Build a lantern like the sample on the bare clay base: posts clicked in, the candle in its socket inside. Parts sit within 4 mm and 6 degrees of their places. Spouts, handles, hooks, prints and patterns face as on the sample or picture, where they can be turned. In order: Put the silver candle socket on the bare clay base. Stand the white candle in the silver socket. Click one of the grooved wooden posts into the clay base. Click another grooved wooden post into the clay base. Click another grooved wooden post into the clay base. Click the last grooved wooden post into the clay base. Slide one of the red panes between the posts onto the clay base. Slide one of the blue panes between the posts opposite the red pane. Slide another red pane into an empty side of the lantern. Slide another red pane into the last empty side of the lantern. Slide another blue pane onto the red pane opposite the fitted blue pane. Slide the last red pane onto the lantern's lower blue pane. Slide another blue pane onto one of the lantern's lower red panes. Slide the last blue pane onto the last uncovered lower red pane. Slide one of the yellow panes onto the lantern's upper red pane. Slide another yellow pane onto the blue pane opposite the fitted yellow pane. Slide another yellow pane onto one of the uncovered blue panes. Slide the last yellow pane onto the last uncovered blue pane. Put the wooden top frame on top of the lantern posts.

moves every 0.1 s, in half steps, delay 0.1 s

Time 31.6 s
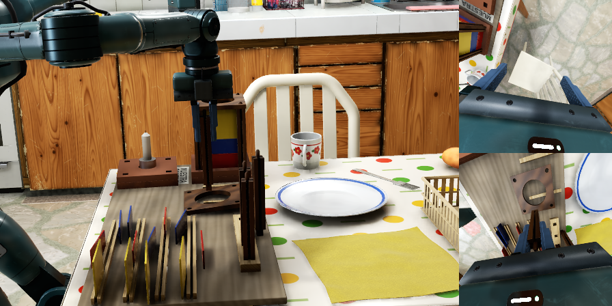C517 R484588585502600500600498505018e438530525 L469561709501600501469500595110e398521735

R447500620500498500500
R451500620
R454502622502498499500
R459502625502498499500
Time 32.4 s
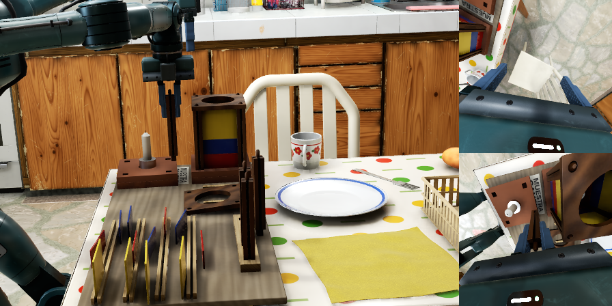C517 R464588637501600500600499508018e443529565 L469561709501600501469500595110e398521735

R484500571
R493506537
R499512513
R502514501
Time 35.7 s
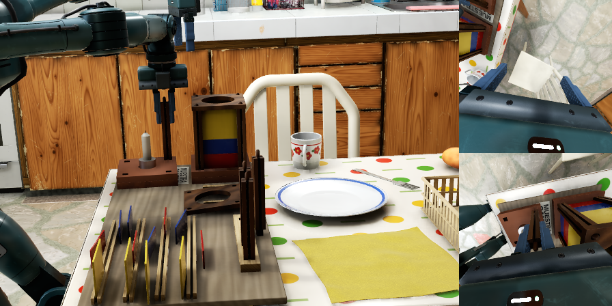C517 R460596652501600501599499510018e440534580 L469561709501600501469500595110e398521735

R500476500
R500452500
R500424500
R501410496
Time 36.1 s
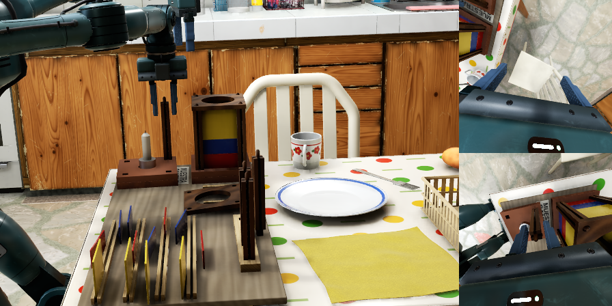C517 R460589652501600501599499510031e440532579 L469561709501600500469500595110e398521735

R509430481
R520462459500502500503
R536486424
R548496398500502500500
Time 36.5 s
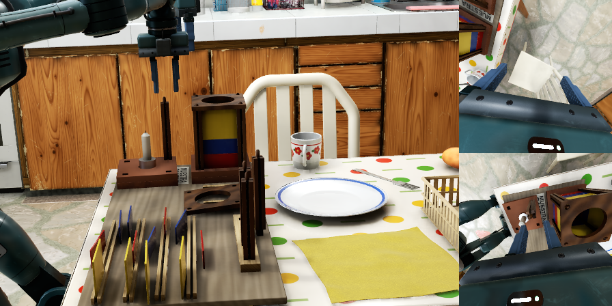C517 R462577646501600501600499509034e440524575 L469561709501600500469500595110e398521735

R556502382
R557502379500502500500
R557502379
R557500379
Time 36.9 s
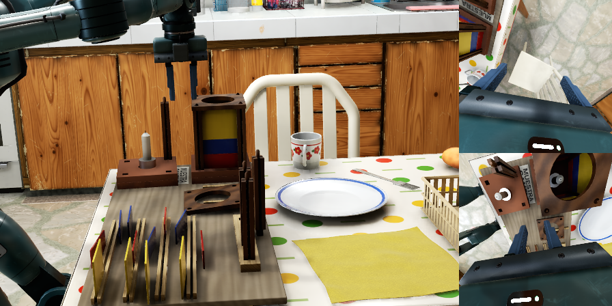C517 R474576621501600501600499508034e443524555 L469561709501600500469500595110e398521735

R557500379498502501500
R557500379
R557500379500502500500
R559500379500502500500
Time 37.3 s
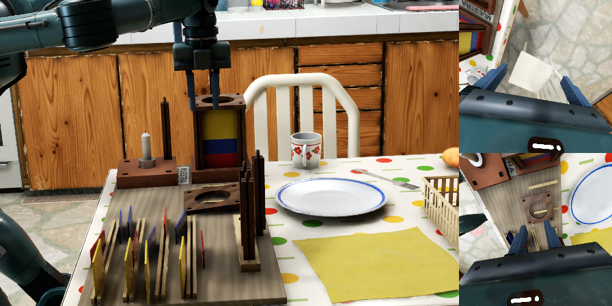C517 R486576595501600501600499507034e441525537 L469561709501600500469500595110e398521735

R557500379
R557500379498502501500
R557500379
R556500384499502498500
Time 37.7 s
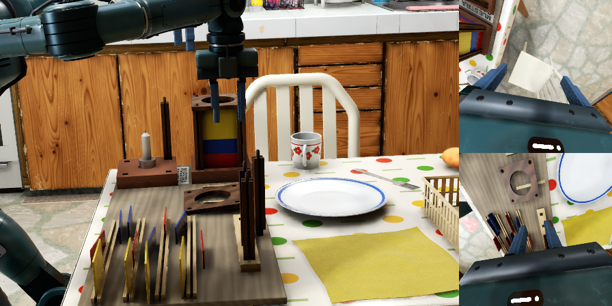C517 R498576569501600501600499505034e438527525 L469561709501600500469500595110e398521735

R547502403499502498500
R534504427
R518518460
R509530485
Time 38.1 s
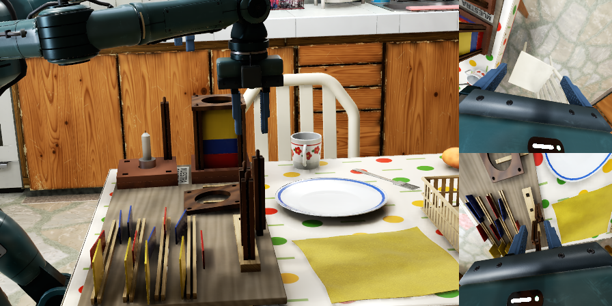C517 R507577550501600501600499504034e437528522 L469561709501600500469500595110e398521735

R502528499
R501518502
hold
hold
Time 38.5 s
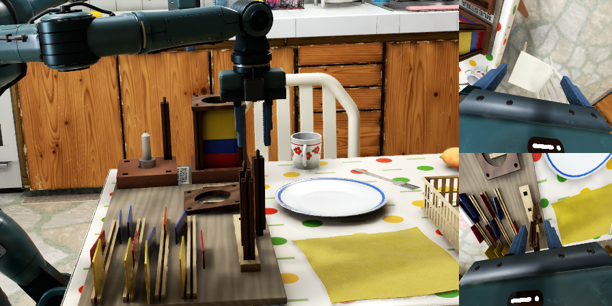C517 R507582550501600500600499505034e437530522 L469561709501600500469500595110e398521735

hold
R502490499500510500500
R502482499500522500500
R504484501500540500500
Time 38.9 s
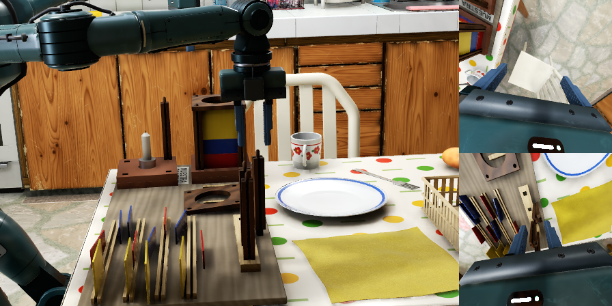C517 R507581549501600500600499500034e437530522 L469561709501600501469500595110e398521735

R506494500501552502500
R506500500501550502500
R504502501500540500500
R502508499500524500500
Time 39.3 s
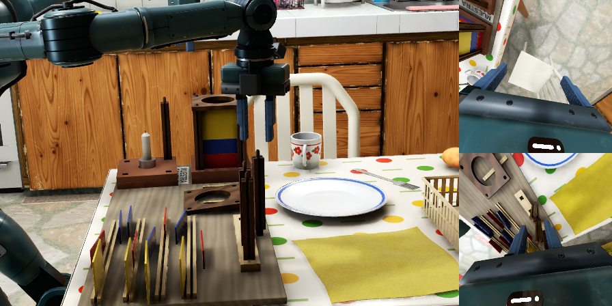C517 R508580550501600500594500466034e438529524 L469561709501600501469500595110e398521735

R502516499500510500500
R502516499
R500510500
R500504500
